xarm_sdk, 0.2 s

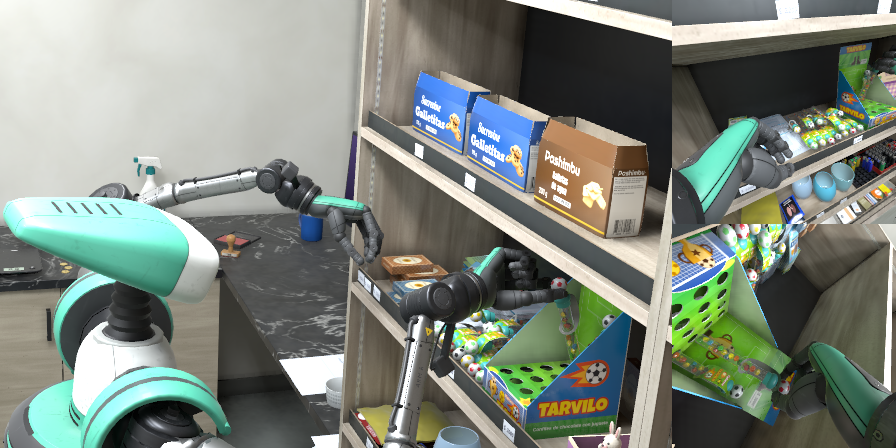R 606 -215 209, 94 -33 4, 33 94 0, 9, tips 16 29 124, 15 63 126, 7 44 67, -10 41 60, -22 40 55. L 472 196 124, 20 -56 -81, -95 10 -30, 5, tips 15 -37 125, 21 -57 125, 4 -57 125, -13 -57 122, -28 -60 109. Base. Camera -201 -1465 745, 33 89 -30, 94 -33 5
right.set_servo_cartesian([605.9, -215.3, 208.9, 5.5, 87.6, -13.7])
right.set_gripper_position(82)
right.move_thumb(15.6, 29.4, 124.3)
right.move_index(15.1, 63.3, 125.8)
right.move_middle(6.8, 44.0, 67.4)
right.move_ring(-9.6, 41.1, 60.1)
right.move_little(-21.6, 39.8, 54.5)
left.set_servo_cartesian([471.8, 196.4, 124.0, -159.5, -30.6, -106.8])
left.set_gripper_position(46)
left.move_thumb(14.7, -36.8, 124.5)
left.move_index(21.2, -57.1, 125.2)
left.move_middle(4.1, -56.7, 125.1)
left.move_ring(-12.5, -57.2, 121.8)
left.move_little(-27.8, -59.6, 109.4)
base.move(0.0, 0.0, 0.0)

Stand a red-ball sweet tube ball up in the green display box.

right.set_servo_cartesian([606.5, -217.8, 205.7, 7.9, 87.7, -11.2])
right.set_gripper_position(0)
right.move_thumb(15.2, 33.6, 123.3)
right.move_index(15.5, 58.0, 123.8)
right.move_middle(6.8, 44.1, 67.6)
right.move_ring(-9.7, 41.6, 59.8)
right.move_little(-21.4, 39.8, 54.6)
left.set_servo_cartesian([471.7, 196.4, 124.1, -159.5, -30.6, -106.8])
left.set_gripper_position(47)
left.move_thumb(14.6, -36.7, 124.1)
left.move_index(21.2, -57.2, 125.2)
left.move_middle(4.1, -56.9, 125.2)
left.move_ring(-12.5, -57.1, 121.8)
left.move_little(-27.8, -59.4, 109.4)
base.move(-0.1, 0.0, 0.0)
